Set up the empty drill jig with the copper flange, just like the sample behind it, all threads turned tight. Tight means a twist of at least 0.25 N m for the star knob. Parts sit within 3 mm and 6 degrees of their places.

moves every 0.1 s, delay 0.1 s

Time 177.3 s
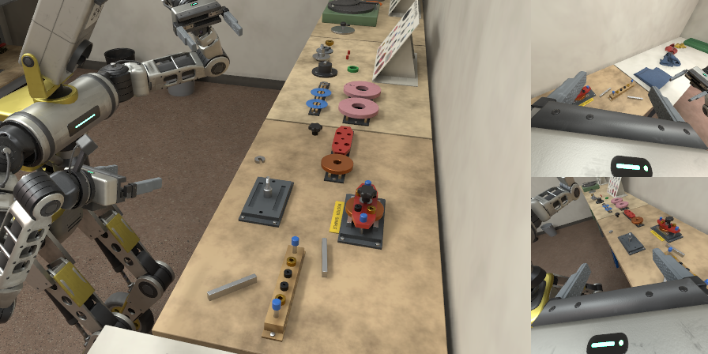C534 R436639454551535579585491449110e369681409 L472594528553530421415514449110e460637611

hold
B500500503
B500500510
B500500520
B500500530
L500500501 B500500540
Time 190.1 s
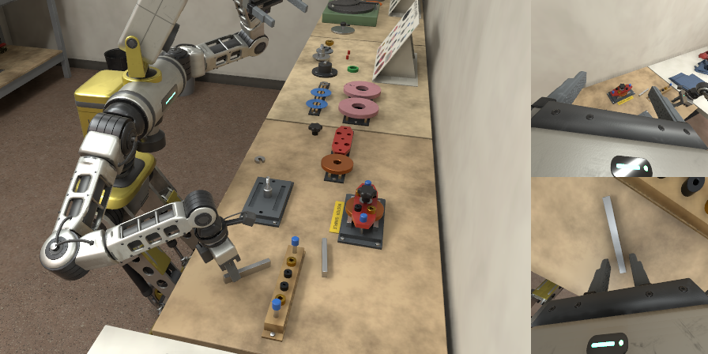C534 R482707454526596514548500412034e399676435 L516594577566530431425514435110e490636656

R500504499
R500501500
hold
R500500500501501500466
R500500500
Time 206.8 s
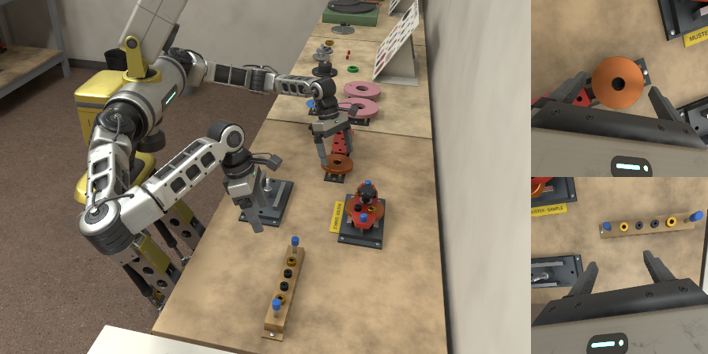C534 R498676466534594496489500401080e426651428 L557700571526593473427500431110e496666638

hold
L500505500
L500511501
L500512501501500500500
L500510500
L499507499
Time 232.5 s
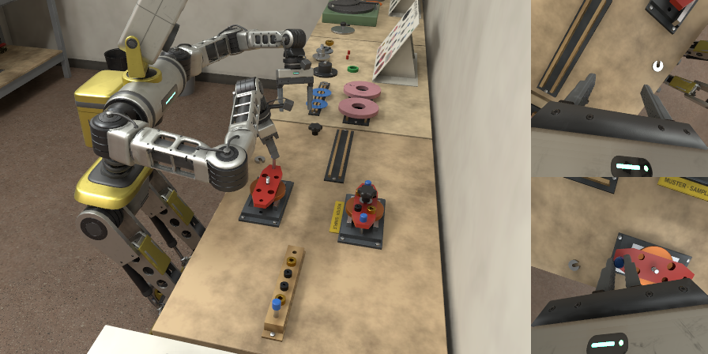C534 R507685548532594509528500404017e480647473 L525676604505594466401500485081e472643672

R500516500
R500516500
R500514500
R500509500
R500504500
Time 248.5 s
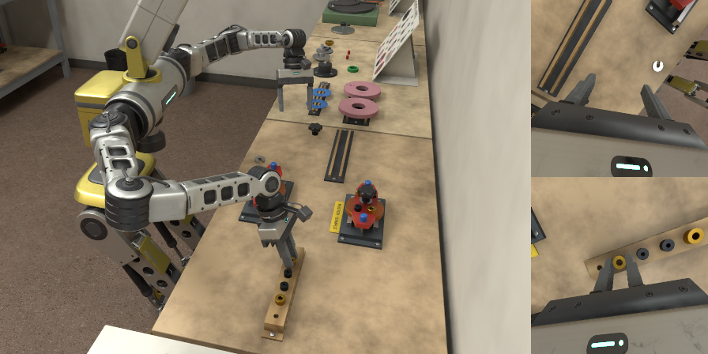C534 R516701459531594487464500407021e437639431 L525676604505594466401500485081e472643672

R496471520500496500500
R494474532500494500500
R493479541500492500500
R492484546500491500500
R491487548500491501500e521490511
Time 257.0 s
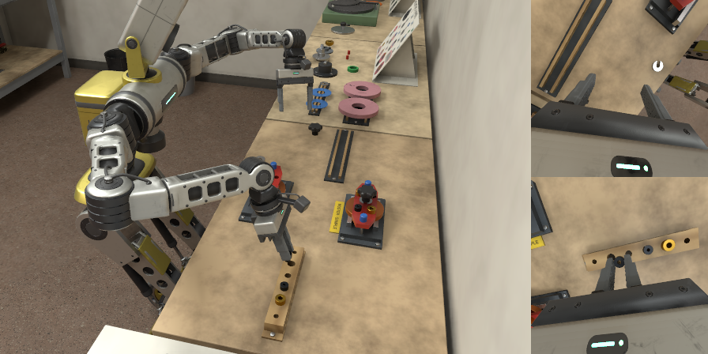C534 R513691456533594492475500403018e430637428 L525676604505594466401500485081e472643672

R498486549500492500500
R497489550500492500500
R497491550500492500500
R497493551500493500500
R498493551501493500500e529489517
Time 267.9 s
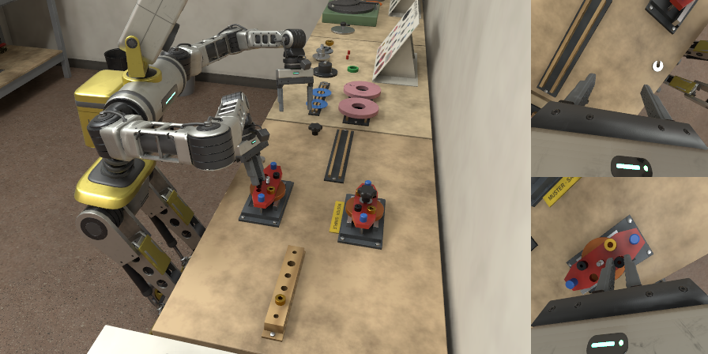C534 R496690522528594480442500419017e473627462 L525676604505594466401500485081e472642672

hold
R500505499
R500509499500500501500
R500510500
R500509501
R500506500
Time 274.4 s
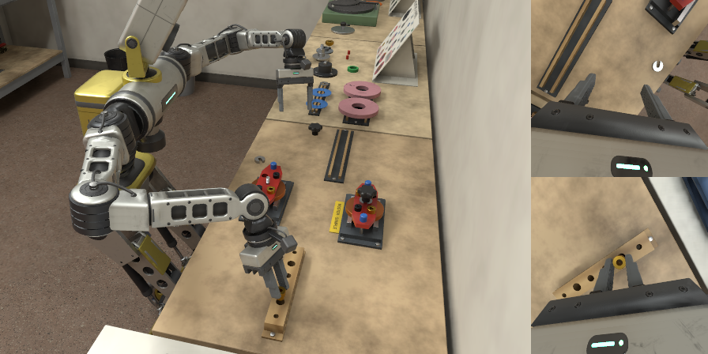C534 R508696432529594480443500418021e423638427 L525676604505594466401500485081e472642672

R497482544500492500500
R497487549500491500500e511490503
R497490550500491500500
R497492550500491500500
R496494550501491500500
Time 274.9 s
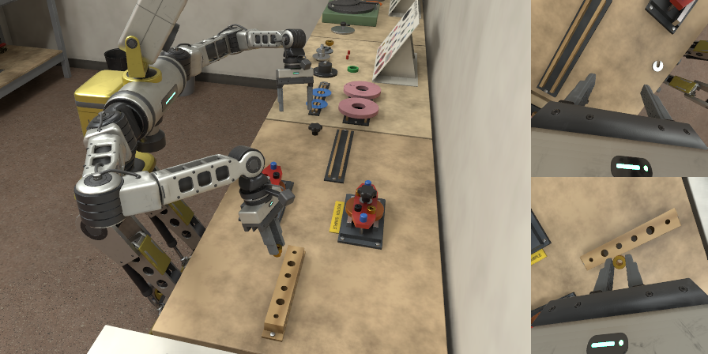C534 R507686455532593484455500410021e427634428 L525676604505594466401500485081e472642672

R496495550501491500500
R497495550500491500500
R497495551500491501500
R496494551500491500500e530489515
R496494550500491500500e531486519
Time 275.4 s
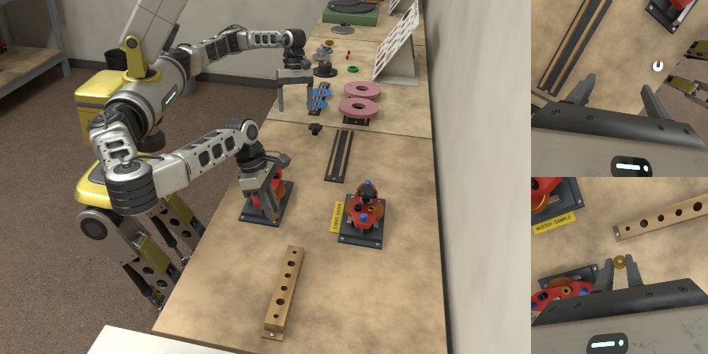C534 R505683483534594490472500404021e441631433 L525676604505594466401500485081e472642672

R496494550501491500500
R496494550501491500500
R496494550500491500500
R497496550500491500500
R497498551501491500500e529490534
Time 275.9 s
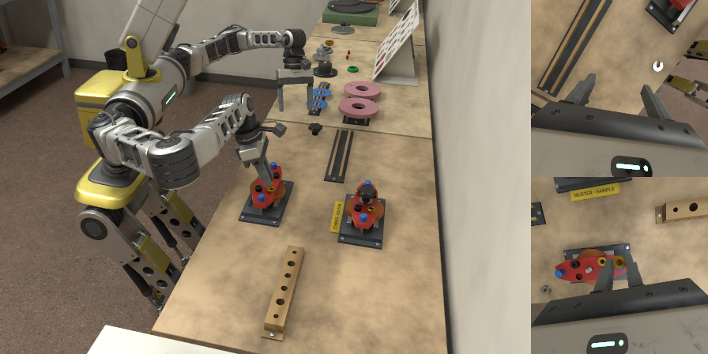C534 R503680511535594496488500401021e459624446 L525676604505594466401500485081e472642672

R496501550501491500500
R496506547500491500500
R497514535500494500500
R499518521501496500500
R499517509
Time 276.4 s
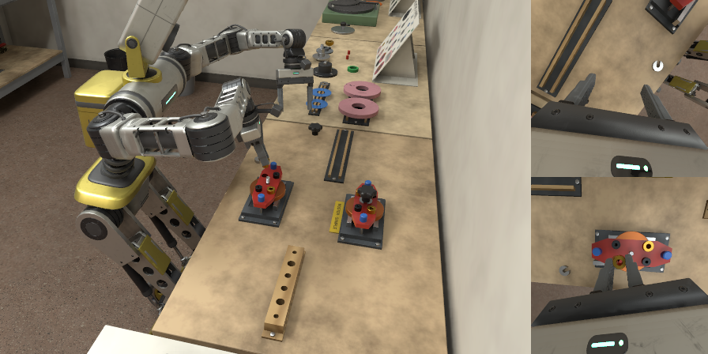C534 R501682537535594501504499400021e474622465 L525676604505594466401500485081e472643672

R500513502
R500508500
R500505500
R500504500
hold
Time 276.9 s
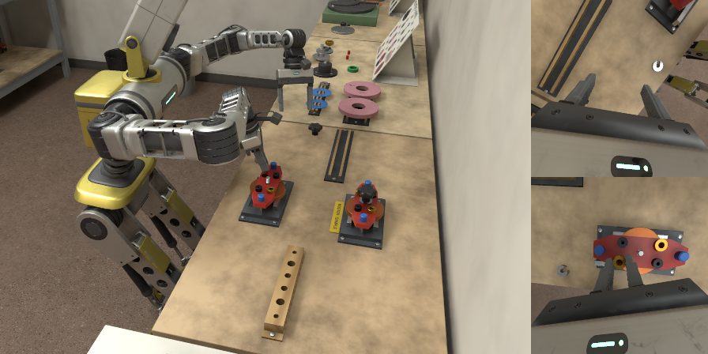C534 R501689539535594503506501400021e475626467 L525676604505594466401500485081e472643672

R500501500
hold
hold
hold
R499505500499500500500
R499510500
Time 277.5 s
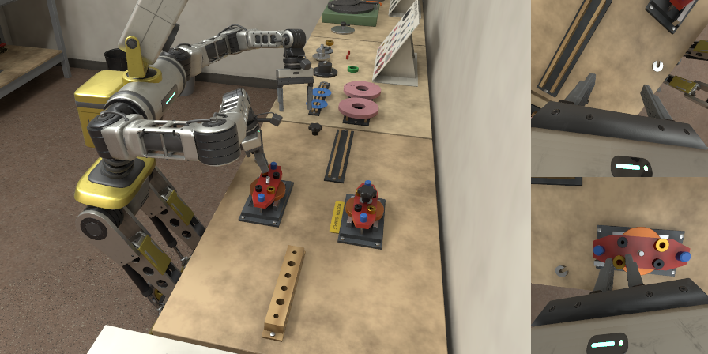C534 R501689539535594503506501400021e476627467 L525676604505594466401500485081e472643672

R500510500
R500509500
R500506500
R500504500
hold
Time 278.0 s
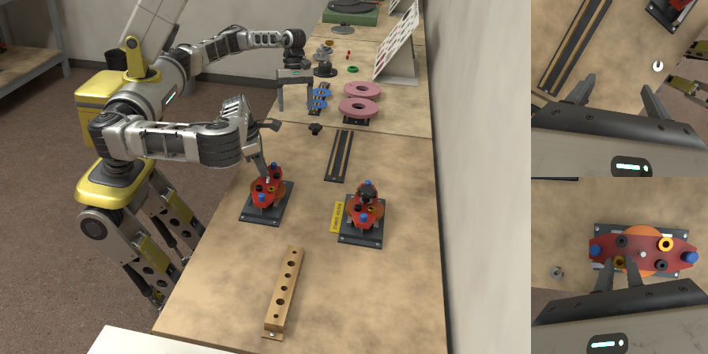C534 R500694539535594502506500400021e476629467 L525676604505594466401500485081e472642672

hold
R500504500500500501510
R500504500500500501508
hold
hold
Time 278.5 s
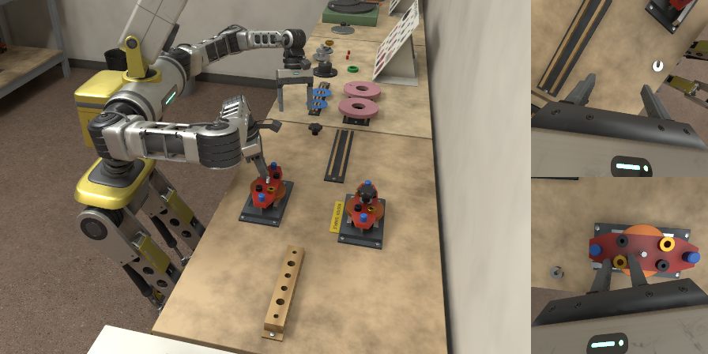C534 R500694539535594502506500400029e476629467 L525676604505594466401500485081e472643672

hold
hold
R500496499 L494504496501500500472
R500489498 L487510490
R500477494500501500500 L477518484502501501500
R499471486500503500500e489482488 L468524478502502501500
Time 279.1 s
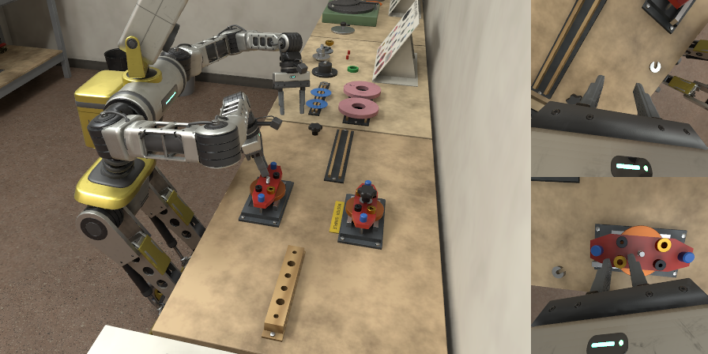C534 R500691539534594502506500400029e476628467 L521679601505594467401500486053e472643672

R499472472500505500500e481482476 L464527474502502500500
R499477459499506500540 L463529474502502500500
R499485452500508500540 L465531474503502501500
R499491450500509500540 L468532477502502501500
R498495449499509500512 L478530484501502500500
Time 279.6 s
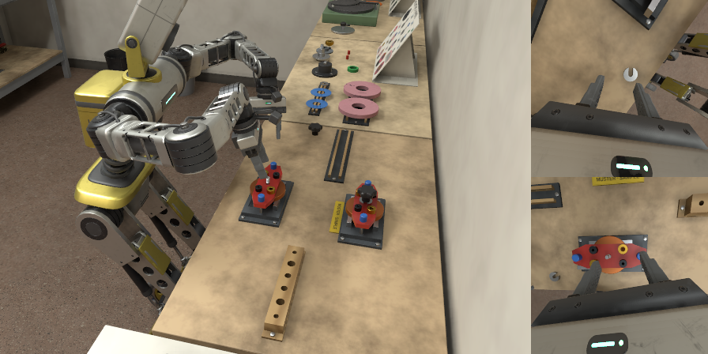C534 R500678519535594498494500400078e464622452 L501695587503596472401500489053e474647671

R498497449499508500500 L488526492
R498499449500508501500 L495517496
R498499449500509501500e461507475 L499509499
R498498449500509500500 L500504500
R499497450499509500500 L500502501
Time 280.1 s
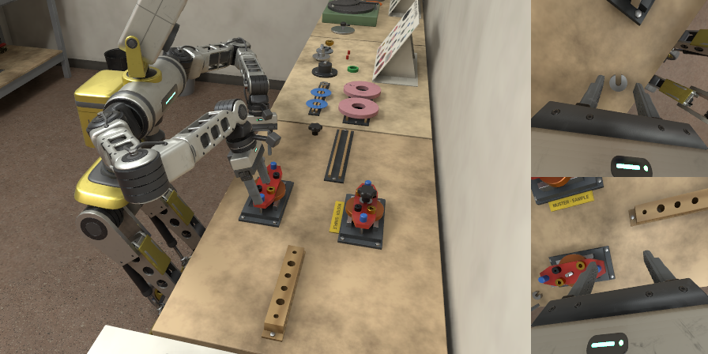C534 R499677490533594493478500403080e444626435 L496706584503596472400500491053e476652669

R499498451499508500500 L500501500
R499499455500508500500
R499499466500506500500
R499499478499504500500
R500499490
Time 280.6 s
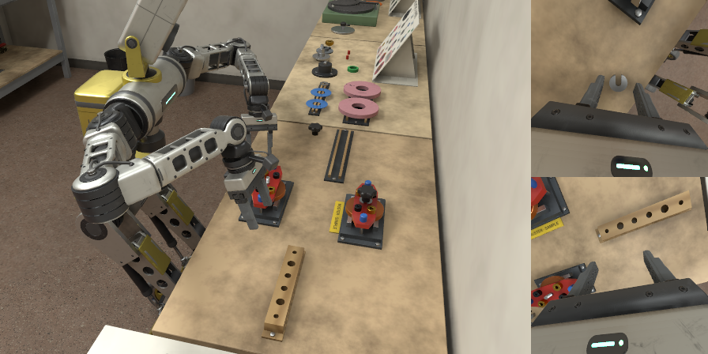C534 R498676467532594488465500406080e426632428 L496706584503596472400500491053e476652669

hold
R500500500
hold
L500501500
L500504501
L500508501501500500500
L501509501
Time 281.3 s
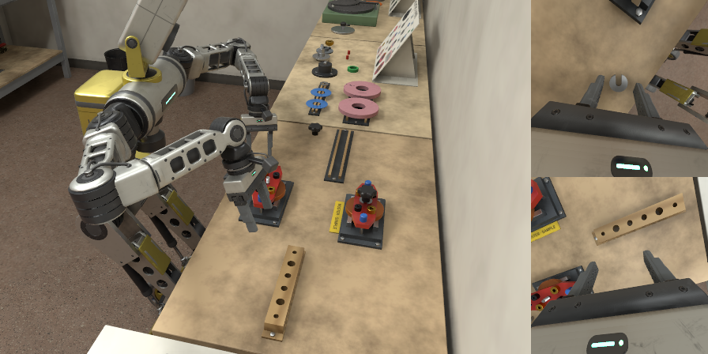C534 R498676466532594487464499407080e425632428 L496707584503596472400500491053e475652669

L500508500
L500505500
L500503500
hold
L500500500
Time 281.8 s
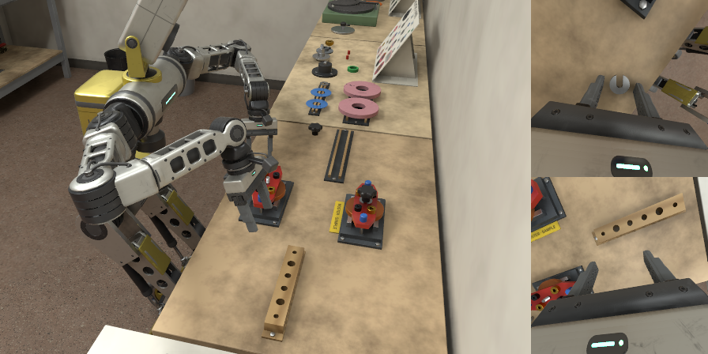C534 R498676466532594487464499407080e425632428 L496710584503596473400500491053e476653668

L500500500500500500471
hold
hold
hold
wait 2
L500497500
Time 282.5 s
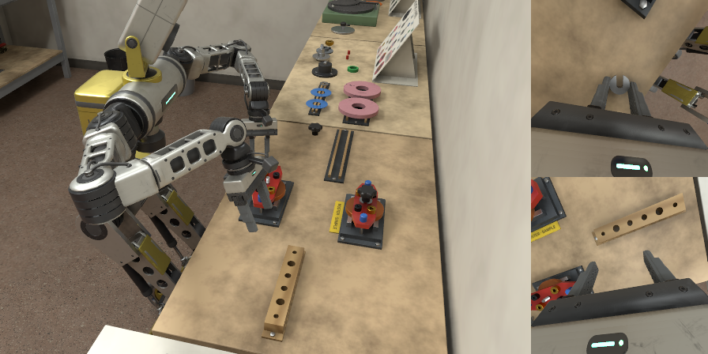C534 R498676466532594487464499407080e425632428 L496710584503596473400500491033e476653668

L500493499
L501484496500501500500
L501477489500503500500
L502472477500507500500
L504470466500510500500
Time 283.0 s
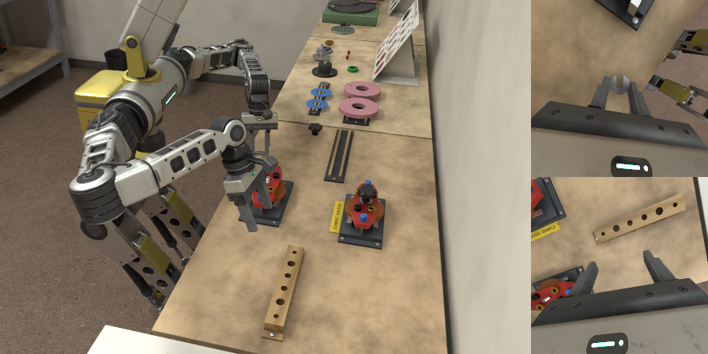C534 R498676466532594487464499407080e425632428 L497702581502596473400500494033e478652667

L505472459500512500500e536493463
L505475456500513500500e535490457
L505477456500513500500
L505478455500513500500
L505479454499513500500
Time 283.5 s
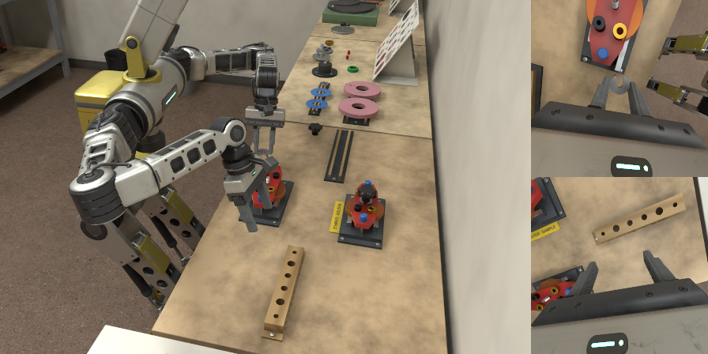C534 R498676466532594487464499407080e425633428 L499688557495596474402500518033e496648645

L505480454499513500500
L505484456500513500500
L505490458500513500500
L504502469499510500500
L502512481499505499500
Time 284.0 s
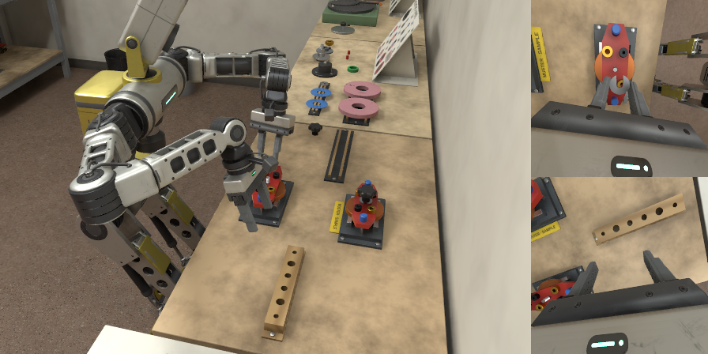C534 R498676466532594487463499407080e425632428 L502680533488596476409499542033e505643618

L501514492499502499500
L500512498
L500509500500500500500
L500506500
L500503500
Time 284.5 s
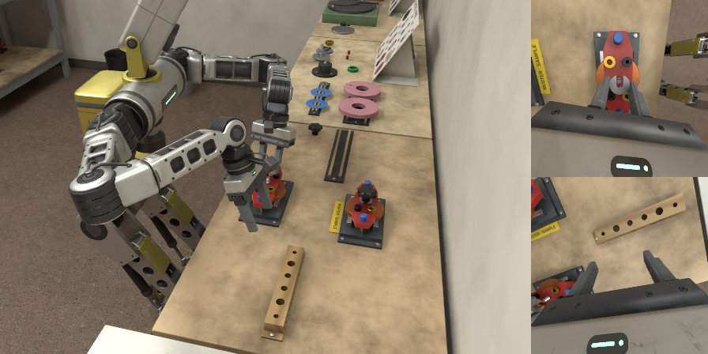C534 R498676466532594487464499407080e425633428 L502686530488596476411500545033e506646614

L500502501
hold
hold
hold
L500505500
L500511500500499500500
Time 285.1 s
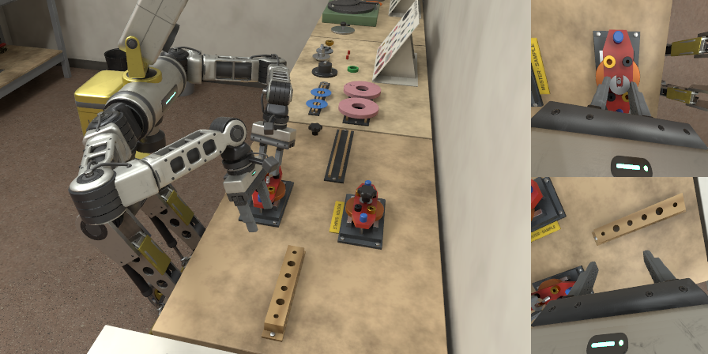C534 R498676466532594487464499407080e425633428 L502687530488596476411500545033e506647614

L500513500
L500512500
L500512500
L500510500
L500506500
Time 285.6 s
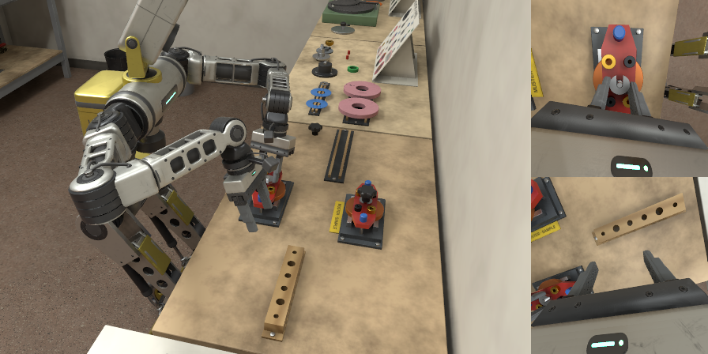C534 R498676466532594487464499407080e425633428 L502693530488596476410500544033e505650615

L500503500
L500503500
hold
hold
L500503500500500500510
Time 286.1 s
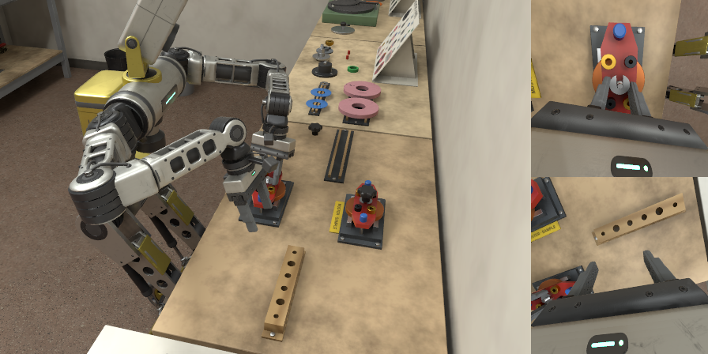C534 R498676466532594487464499407080e425633428 L502695530488596476410500544033e505651615

hold
hold
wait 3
L499498500
L500493501
L503484507501498500500
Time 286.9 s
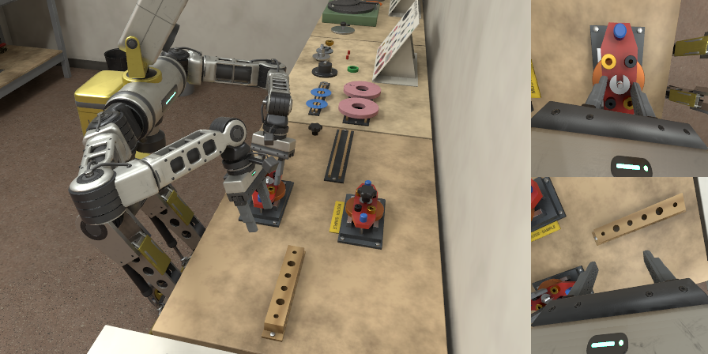C534 R498676466532594487464499407080e425633428 L502694530488596476410500544043e505651615

L507479516501495500524
L513482529502491500500
L518488541504488500500
L520493546504487500500
L520498547504487501500
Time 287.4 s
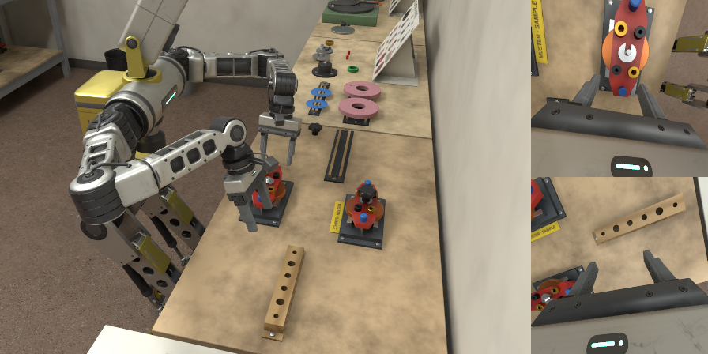C534 R498676466532594487464500407080e425633428 L509686545492597478405498530067e504646625

L520501547504487501500
L520503547504486500500
L520503547504486500500e485496532
L520502547505487500500e485496528
L520502547505487500500e484496527
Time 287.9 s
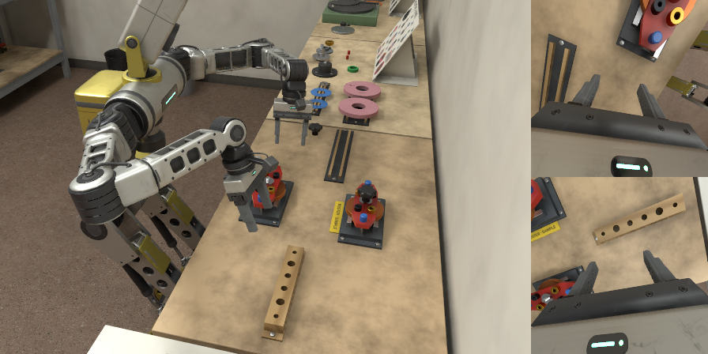C534 R498676466532594487464500407080e425632428 L520686571496599484400496504067e497645645

L520503547504486500500
L520503547504486500500
L520503547504487500500
L520502547504487500500
L520502547504486500500
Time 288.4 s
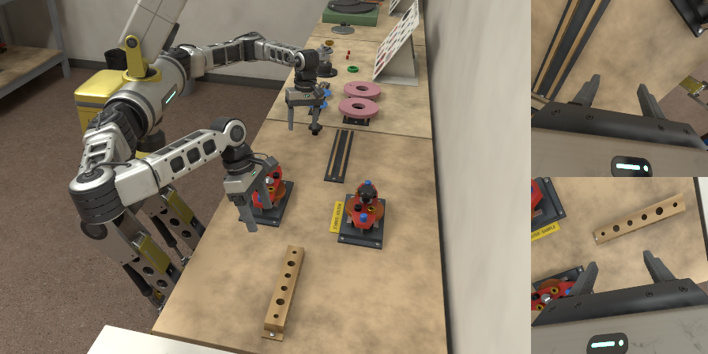C534 R498676466532594487464500407080e425632428 L531688598499600490403497477067e488644658

L520504547505486500500
L520507546505487501500
L519512545504487500500
L517517541503488500500
L511520528503492500500
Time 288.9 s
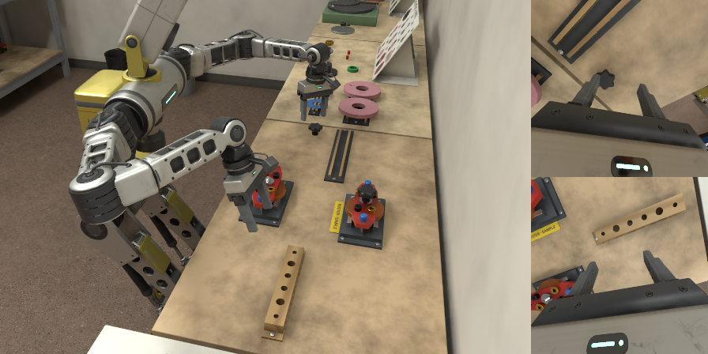C534 R498676466532594487464500407080e425632428 L542692623500600498412499453067e483644664

L506520514502496500500
L503515505
L501509501
L500505500
hold
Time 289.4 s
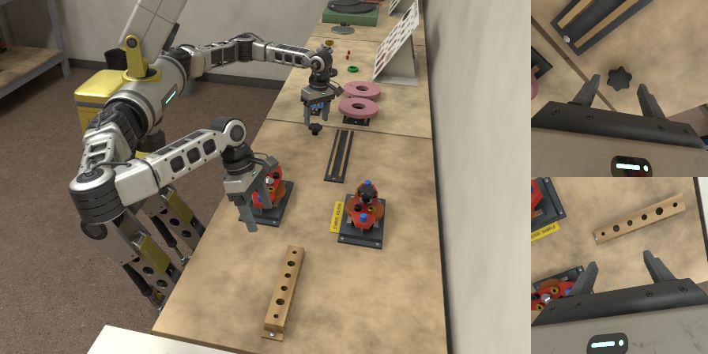C534 R498676466532594487464500407080e425632428 L544700629499600500415499448067e482646664

hold
L500500500
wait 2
L500506500500499499500
L500512500500498499500
L500514501
L500513500
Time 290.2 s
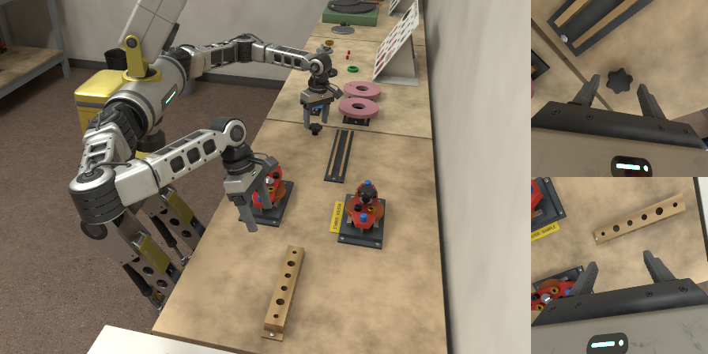C534 R498676466532594487464499407080e425632428 L544703629500600500415500447067e481647664

L500508500
L500504500
hold
hold
L500500500500500500467
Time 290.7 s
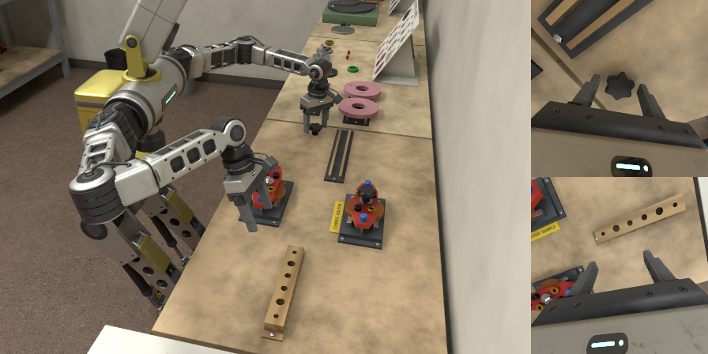C534 R498676466532594487464499407080e425632428 L544707630500600500416500446067e481649664

hold
hold
hold
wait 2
L500497500
L499492499
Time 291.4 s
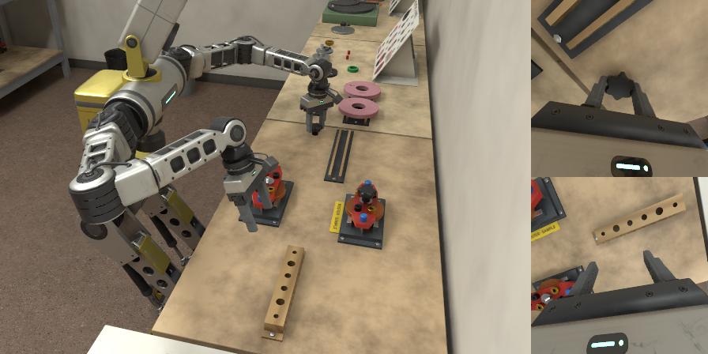C534 R498676466532594487464499407080e425632428 L544707630500600500416500446044e481649664

L497484494500498500500
L495477487500494500500
L489473473500489500500e506489496
L484475461500485500500
L481479455500482500500
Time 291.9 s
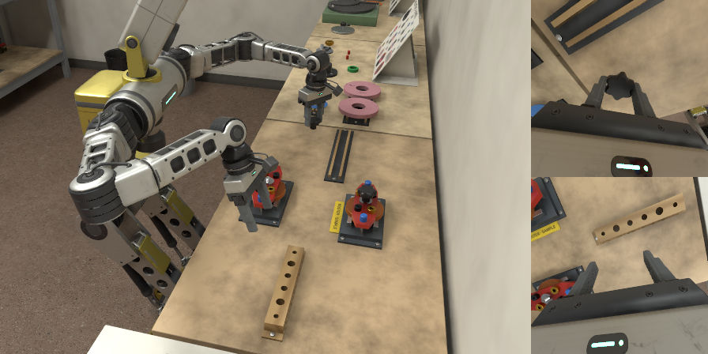C534 R498676466532594487464499407080e425632428 L541696621501600500423501436044e482645664

L480483454500481501500
L480486454500481501500
L481487453499481500500
L480488453500481500500
L480488453500481500500
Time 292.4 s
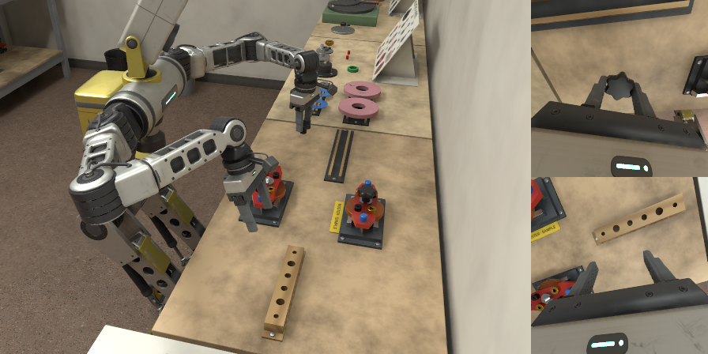C534 R498676466532594487464499407080e425633428 L530687595500600500450500413044e490643656

L480488453500481500500
L480488453499481500500
L481488454499481500500e516490467
L481488454500481500500
L480488454500480500500
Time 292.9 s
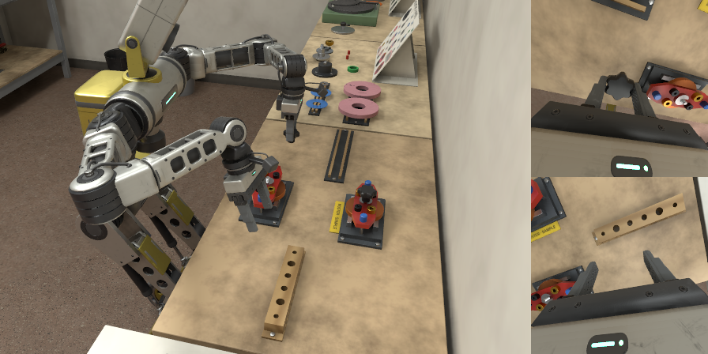C534 R498676466532594487464499407080e425632428 L519680569501600500484500401044e500640639

L480488453500480500500
L480489453499481500500e508485457
L480491454499481500500e504479459
L481495454500481500500e501482458
L482500456500482500500e500493458
